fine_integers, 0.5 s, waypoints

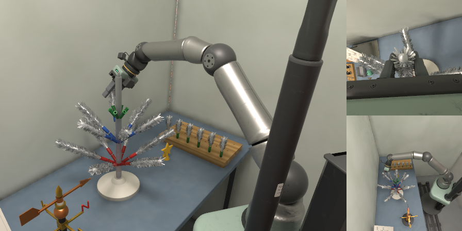R 665 362 308, 6 61 -79, 48 -71 -51, 31. Base. Camera -441 520 787, 83 -33 -45, -33 -94 8
66468,36233,30769,-24284,-6022,-2875,3102,0,0,0

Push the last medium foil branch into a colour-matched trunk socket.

66121,36127,30406,-24287,-6098,-3035,2712,-21,18,0
